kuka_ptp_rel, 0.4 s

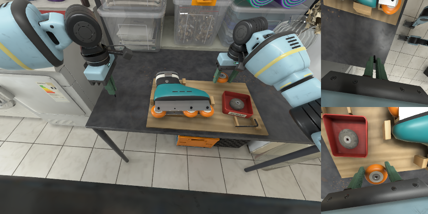R joints 103 23 -52 60 58 -104 21, 666 -247 816, 2 0 -100, -9 100 0, 58. L joints 127 43 -90 103 94 -92 151, 519 204 873, -1 0 -100, -100 0 1, 9. Torso joints 318. Base. Camera 215 5 1208, 58 4 -81, 7 -100 0

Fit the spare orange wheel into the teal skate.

R: PTP_REL {A1 2.69, A2 4.69, A3 -8.73, A4 18.05, A5 11.64, A6 -1.78, A7 16.96}
R: GRIP(51.5)
L: GRIP(0.0)
